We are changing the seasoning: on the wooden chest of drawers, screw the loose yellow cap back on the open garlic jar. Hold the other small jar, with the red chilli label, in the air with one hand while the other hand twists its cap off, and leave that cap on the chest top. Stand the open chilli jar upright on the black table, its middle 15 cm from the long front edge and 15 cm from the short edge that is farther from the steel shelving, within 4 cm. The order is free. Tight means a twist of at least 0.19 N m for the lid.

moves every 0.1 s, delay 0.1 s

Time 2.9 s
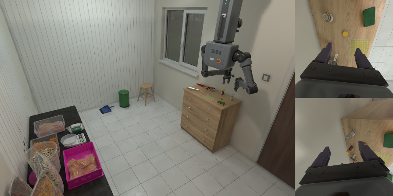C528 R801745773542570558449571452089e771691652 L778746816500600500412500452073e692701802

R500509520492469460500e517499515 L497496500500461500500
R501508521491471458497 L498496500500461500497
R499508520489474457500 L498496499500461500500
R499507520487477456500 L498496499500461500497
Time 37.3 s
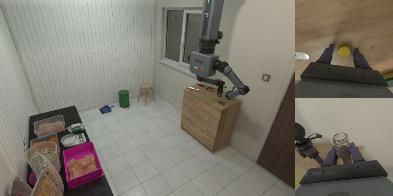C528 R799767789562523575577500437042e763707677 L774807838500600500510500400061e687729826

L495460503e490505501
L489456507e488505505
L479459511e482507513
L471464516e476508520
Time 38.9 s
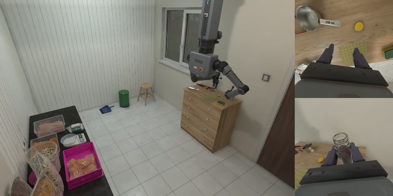C528 R795767797559523578580500440042e763707686 L752777853500600500514500401061e665734840

B493527537
B492532542
B491536548
B490540554
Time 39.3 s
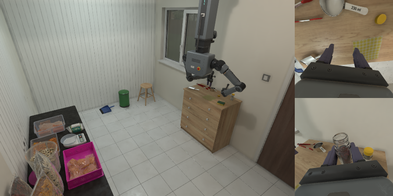C528 R781767821549523584586500450042e763707708 L732777872500600500525500403061e645734849

B489544559
B488547563
B487550567
B486553571
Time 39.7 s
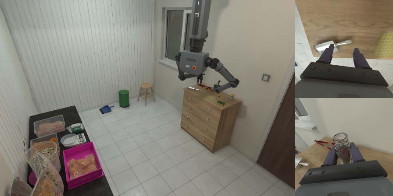C528 R753767855532523592594500467042e756707742 L695777896500600500543500410061e613734857

B485555574
B485557577
B484558579
B484559580
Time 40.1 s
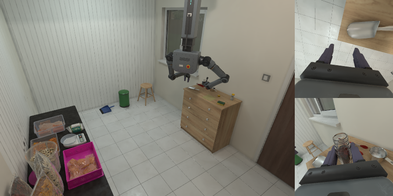C528 R711767890510523597599500490042e740707781 L645777915500600500563500423061e573734858

B483560581
B483560582
B483560581
B484560580
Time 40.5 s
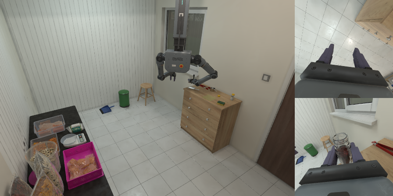C528 R657767914485523596599500515042e713707816 L587777922500600500581500441061e532734848

B484559580
B484557577
B485555574
B486553571
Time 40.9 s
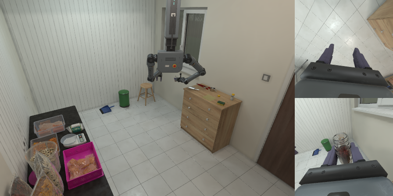C528 R601767924462523590592500539042e679707842 L531777915500600500593500462061e497734830

R501499500 B487550568
B488547564
B489544559
B490540554
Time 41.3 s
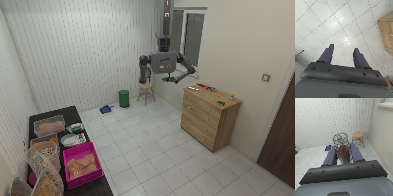C528 R553767921444523580582500557042e647707857 L486777898500600500598500483061e471734809

B491536549
B492532544
B494528537
B495523530
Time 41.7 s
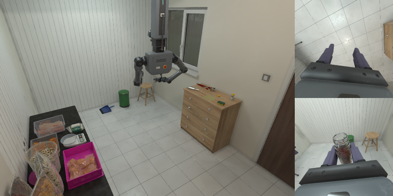C528 R519767913433523571573500569042e624707864 L457777880500600500600500497061e456734791

B496518524
B497513518
B498508511
B500504505
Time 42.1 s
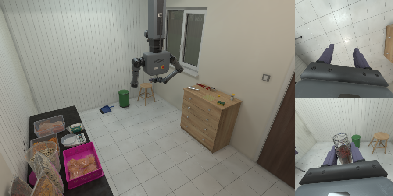C528 R504767908428523566568500574042e614707866 L444777871500600500600500504061e451734783

B503501504
B508501509
B513504517
B518506524
